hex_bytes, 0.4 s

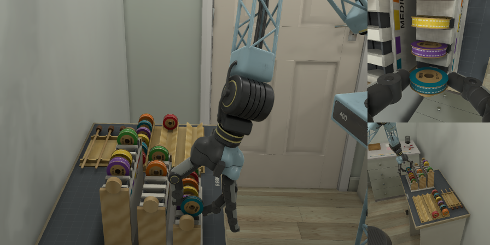R 24 612 830, -37 93 1, 93 37 -3, 46, tips 0 -36 176, 30 94 176, 0 34 178, -30 102 174. Base. Camera 727, 0 44 90, 100 0 0

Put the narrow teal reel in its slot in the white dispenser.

7FF7FB905800800800CB08007E680C80080080080082780D8007EE813800800800
